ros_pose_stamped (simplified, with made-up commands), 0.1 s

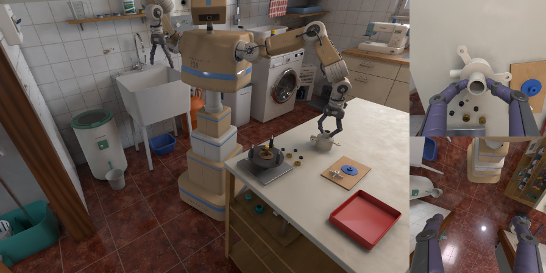R 336 -83 385, 0 0 -100, 0 100 0, 126, tips 0 -74 146, 0 74 147. L 72 723 92, 0 0 -100, 34 94 0, 27, tips 0 21 146, 0 -23 146. Base. Camera 1150 822 702, -66 -52 -55, -60 80 -5
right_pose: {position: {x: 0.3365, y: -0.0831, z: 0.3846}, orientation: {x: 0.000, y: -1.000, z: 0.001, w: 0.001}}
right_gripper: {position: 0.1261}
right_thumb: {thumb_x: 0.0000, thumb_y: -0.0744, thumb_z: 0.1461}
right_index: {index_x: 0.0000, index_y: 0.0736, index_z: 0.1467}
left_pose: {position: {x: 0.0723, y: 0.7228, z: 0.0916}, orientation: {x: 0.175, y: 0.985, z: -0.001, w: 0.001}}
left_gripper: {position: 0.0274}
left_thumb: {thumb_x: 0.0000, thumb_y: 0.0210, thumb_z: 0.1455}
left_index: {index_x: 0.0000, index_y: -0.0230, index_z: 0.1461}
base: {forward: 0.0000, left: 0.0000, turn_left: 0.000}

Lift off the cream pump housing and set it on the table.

right_pose: {position: {x: 0.3365, y: -0.0832, z: 0.3846}, orientation: {x: 0.000, y: -1.000, z: 0.001, w: 0.001}}
left_pose: {position: {x: 0.0727, y: 0.7230, z: 0.0849}, orientation: {x: 0.174, y: 0.985, z: 0.001, w: 0.000}}
left_gripper: {position: 0.0129}
left_thumb: {thumb_x: 0.0000, thumb_y: 0.0005, thumb_z: 0.1369}
left_index: {index_x: 0.0000, index_y: 0.0080, index_z: 0.1324}
base: {forward: -0.0001, left: 0.0000, turn_left: 0.000}
